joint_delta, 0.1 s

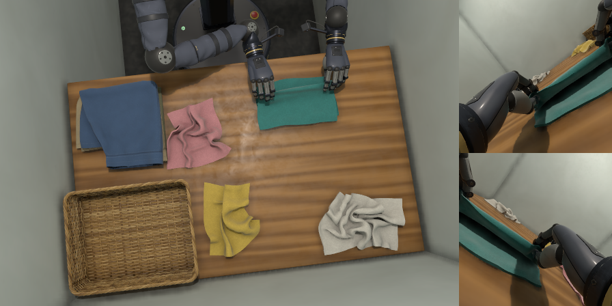R joints 67 6 -112 105 -18 -99 108, 504 82 41, 69 6 -72, 72 7 69, 0, tips 13 48 120, 21 60 126, 3 61 126, -13 54 122, -28 54 109. L joints -18 36 2 121 22 -18 13, 510 286 41, 68 -15 -72, -71 15 -69, 0, tips 16 -50 120, 22 -61 126, 3 -57 125, -13 -51 122, -28 -53 109. Torso joints 641. Base. Camera 784 -112 1169, -9 2 -100, 19 98 0

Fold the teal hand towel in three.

R472498505502471484487500t508529481i499474488m502484493r500499499 L475496508503496521497500t505472481i498528488m502513494r500500500l500500500 B500500500
